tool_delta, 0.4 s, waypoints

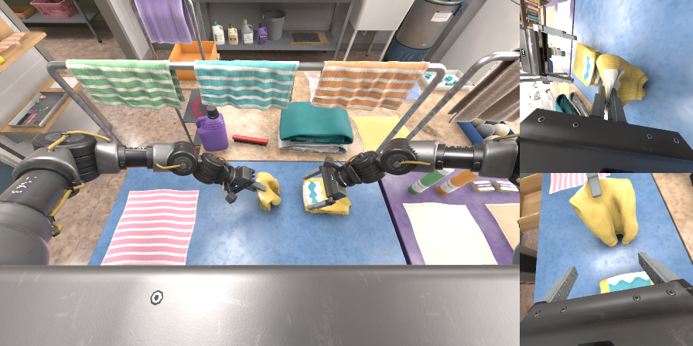R 174 627 313, -67 75 0, 0 1 100, 110. L 5 625 321, 77 64 0, -64 77 0, 7. Base. Head 0 58. Camera 1625, 0 85 53, 100 0 0

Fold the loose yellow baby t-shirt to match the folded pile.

R500500500 L500535497500500500499 B500500500 E500500
